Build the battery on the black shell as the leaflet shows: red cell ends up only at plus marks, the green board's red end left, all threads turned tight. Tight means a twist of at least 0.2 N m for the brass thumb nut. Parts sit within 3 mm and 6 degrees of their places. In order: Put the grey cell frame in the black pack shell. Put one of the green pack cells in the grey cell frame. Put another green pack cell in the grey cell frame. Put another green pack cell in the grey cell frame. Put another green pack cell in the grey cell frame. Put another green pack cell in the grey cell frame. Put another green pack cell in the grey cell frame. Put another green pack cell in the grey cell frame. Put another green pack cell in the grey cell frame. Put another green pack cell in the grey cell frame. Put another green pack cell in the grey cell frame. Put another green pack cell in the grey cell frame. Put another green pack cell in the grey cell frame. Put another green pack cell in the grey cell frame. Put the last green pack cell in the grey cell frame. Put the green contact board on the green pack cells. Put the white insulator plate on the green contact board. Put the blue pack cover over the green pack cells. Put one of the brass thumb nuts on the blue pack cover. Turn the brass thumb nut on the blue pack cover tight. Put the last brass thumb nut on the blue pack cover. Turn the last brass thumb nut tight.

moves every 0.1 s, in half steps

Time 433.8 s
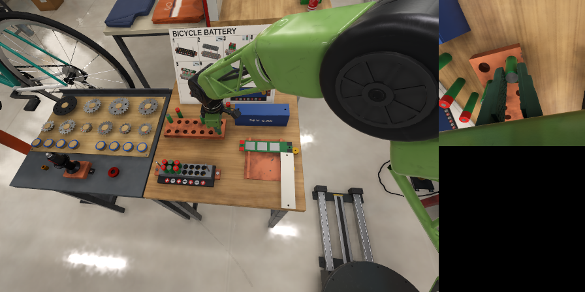C561 R479672359500600501489501401017e542539290

R500448500
R494432494
R478436468
R457454442
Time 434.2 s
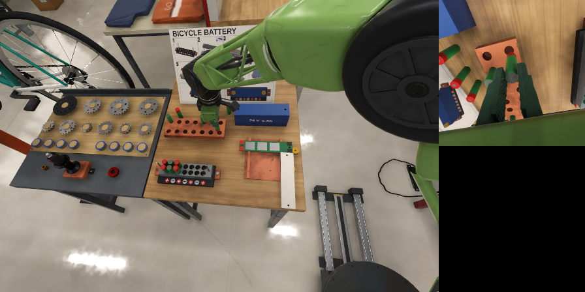C561 R479661357500600501489501401017e544533285

R442470425
R441482420
R440490417
R438488416
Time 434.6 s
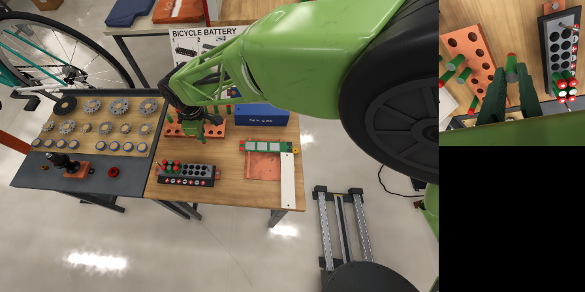C561 R465655339500600501489501401017e538529274

R437486417
R441490420
R444502425
R451516433
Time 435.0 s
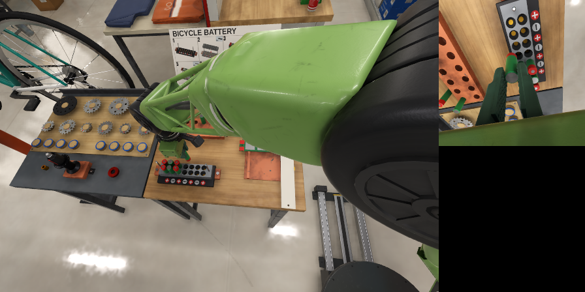C561 R453653324500600501489501401017e532528264

R469536460
R488546485
R497538498
R499522497
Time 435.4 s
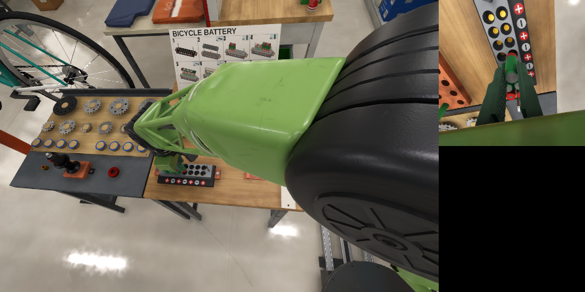C561 R448661316500600500489500401017e527532263

R501510498
hold
R500502500
hold
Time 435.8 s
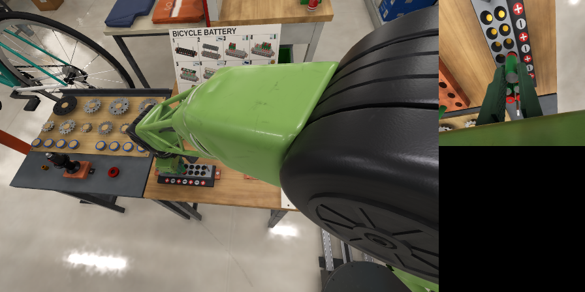C561 R448662316500600501489501401017e526532263

hold
R500500500
R500502500497500501500
R500506500
R500510500
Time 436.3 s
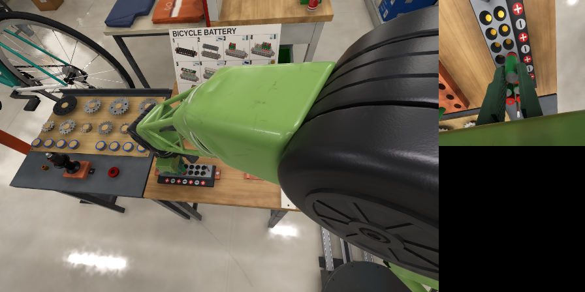C561 R448663316500600499489499401017e526533264

R500510500
R500510500
R500510500
R500512500
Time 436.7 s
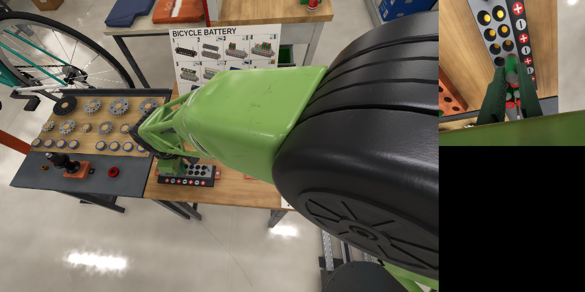C561 R448666316500600499489499401017e525534264

R500512500
R500512500
R500512500
R500512500
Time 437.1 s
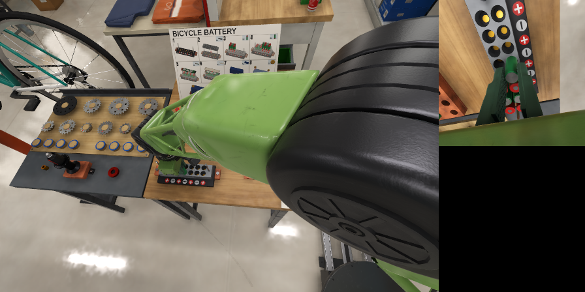C561 R448669316500600499489499401017e525535265

R500510500
R500510500
hold
hold
R500500500
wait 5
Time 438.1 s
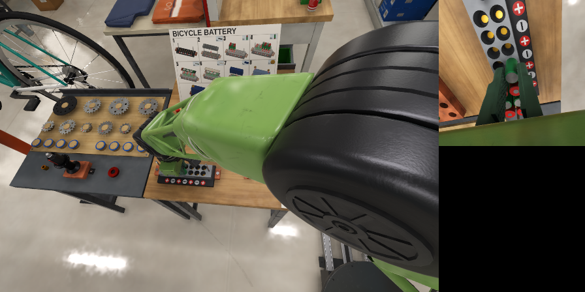C561 R448670316500600499489499401017e524536265

R500500500500500500510
R500500500500500500509
hold
hold
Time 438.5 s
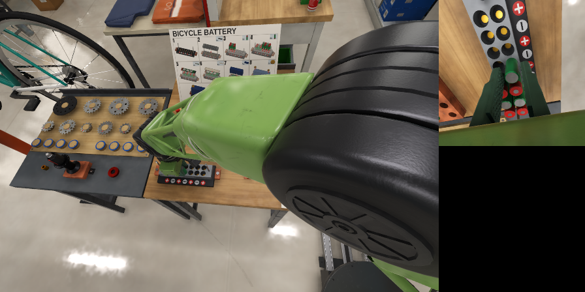C561 R448670316500600499489499401026e524536265

R500494500
R500482500
R501460503500500500504
R502434508
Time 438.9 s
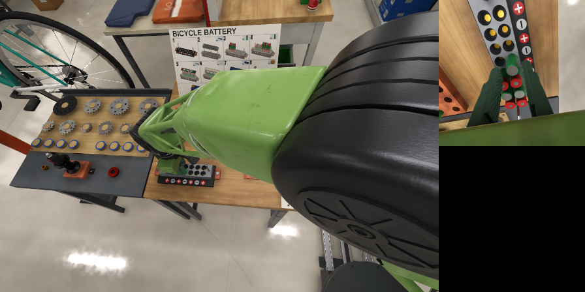C561 R448666316500600499489499401030e525534265

R509432530
R519464568
R526502599
R529518608
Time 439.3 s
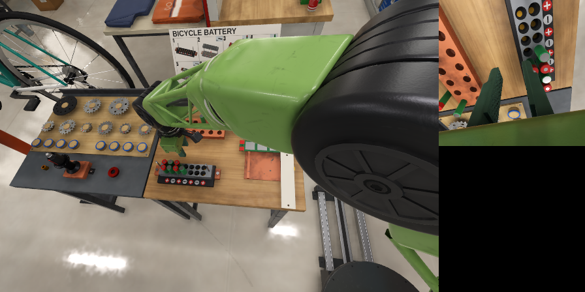C561 R452658332500600499489499401030e530534270

R529518608
R529520608
R527522607503500499500
R529518604
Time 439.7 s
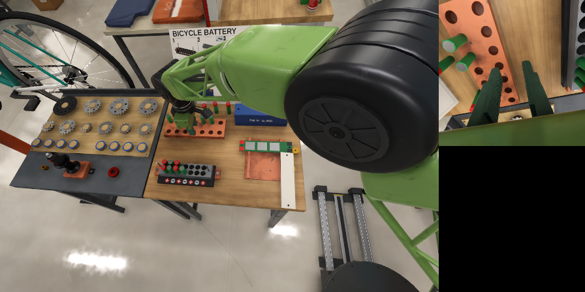C561 R458662355500600500489500401030e532543284

R526518594
R522516579
R514510558
R509506537
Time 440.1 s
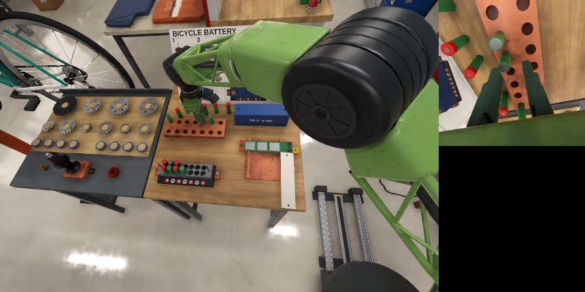C561 R463665371500600500489500401030e534551295

R506504521
R502502508
R501500503
hold
hold
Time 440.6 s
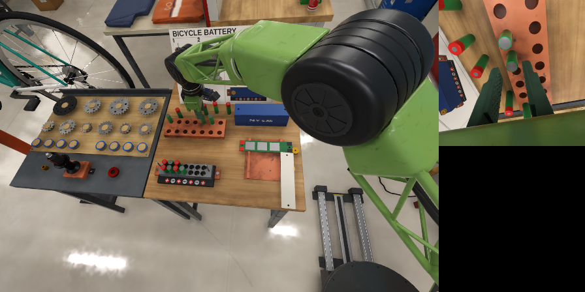C561 R463665372500600500489500401030e535552296

R500506500
R500514500
R499520502
R500522500
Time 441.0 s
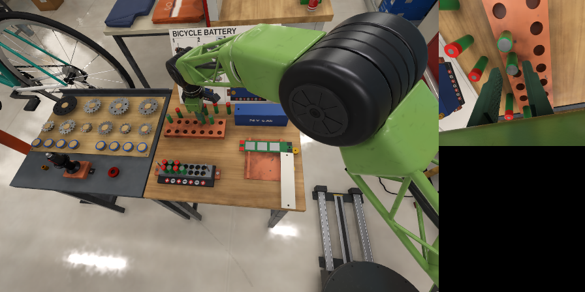C561 R463668373500600500489500401030e534553297

R500518500
R500512500
hold
R500502500
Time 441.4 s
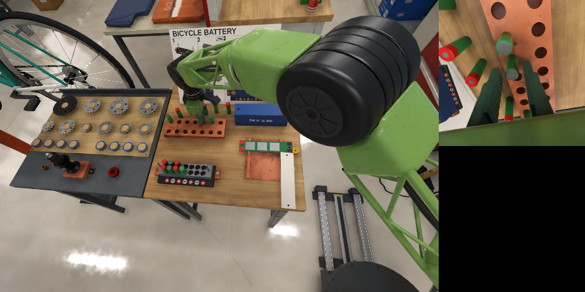C561 R463670373500600500489500401030e534555298

R500500500500500500480
hold
hold
hold
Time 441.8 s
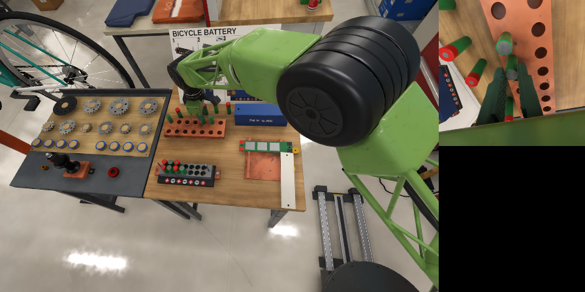C561 R463671373500600500489500401017e534555298

hold
hold
R500496500
R500486500
R500470500
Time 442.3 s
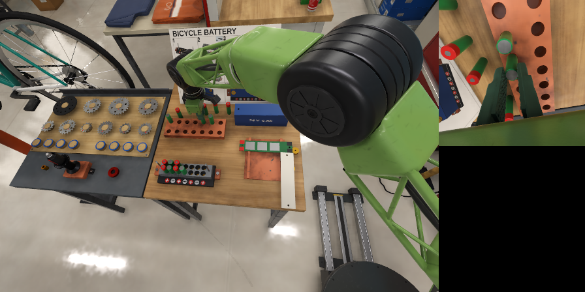C561 R463669373500600500489500401017e534554297

R500442500
R499420494
R491418470
R483430443
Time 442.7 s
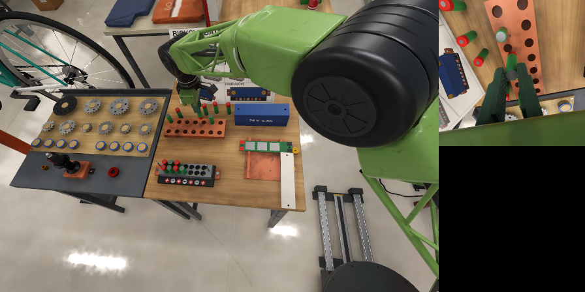C561 R462653368500600500489500401017e536547293

R476458414
R474478399
R468490392
R468490392
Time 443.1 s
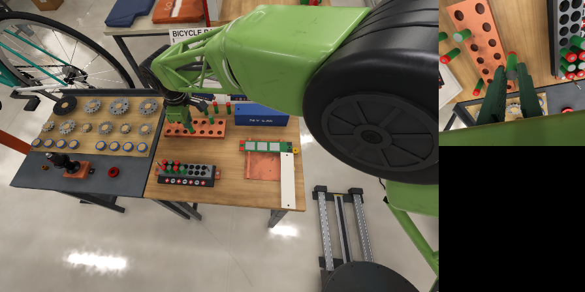C561 R456648347500600501489501401017e535536280

R471488392
R472494395
R474510406
R477534422
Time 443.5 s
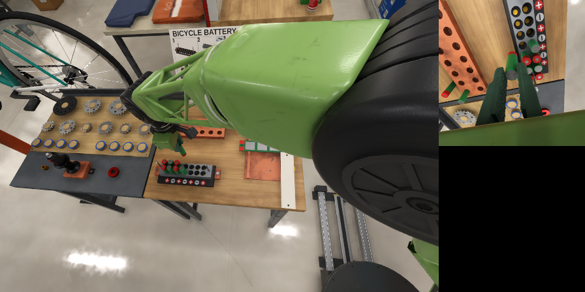C561 R450649325500600501489501401017e532530267

R487552455
R496558485
R500548500
R500528500
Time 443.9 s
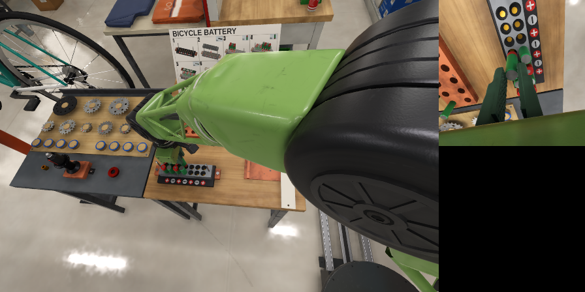C561 R449660322500600500489500401017e528533266

R500510500
R500504500
hold
R500500500
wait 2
R500500500
R500502500
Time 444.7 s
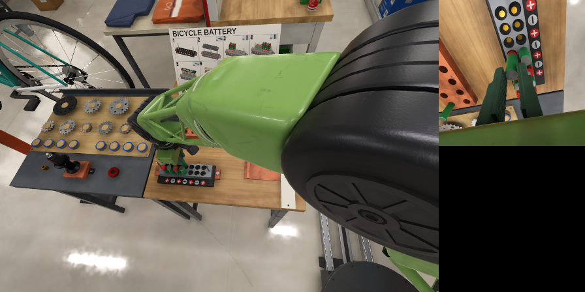C561 R448661322500600500489500401017e527534266

R500506500
R500510500
R500512500
R500510500
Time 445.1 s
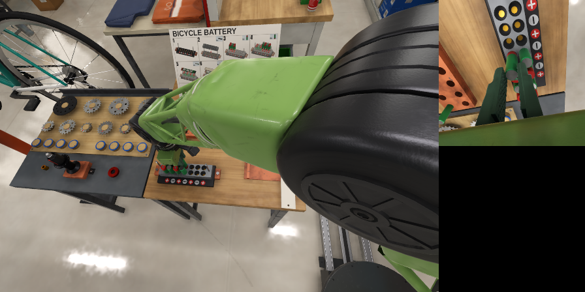C561 R448663322500600500489500401017e527534267

R500510500
R501512498
R500512500
R500512500
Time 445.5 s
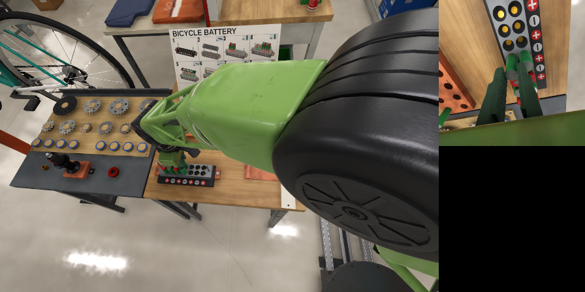C561 R448665322500600500489500401017e526535267

R500510500
hold
hold
R500500500500500500510
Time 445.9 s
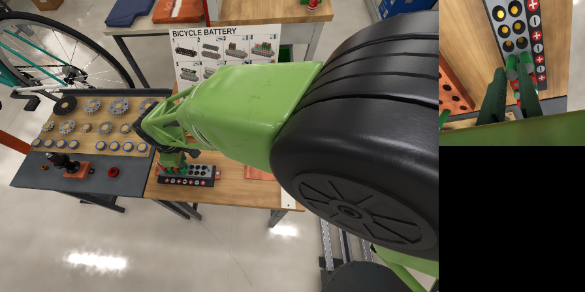C561 R448666322500600500489500401018e526536267

R500500500500500500507
hold
hold
R500500500500500500506
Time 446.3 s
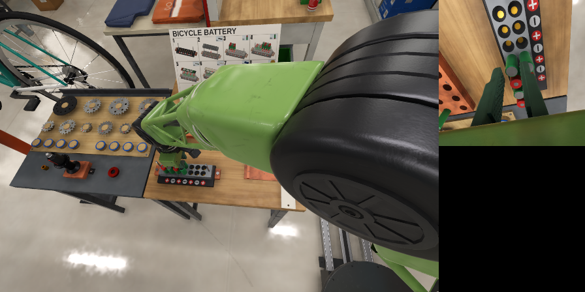C561 R449666322500600500489500401024e526536267

R499490504
R498484513
R492486541
R485492569
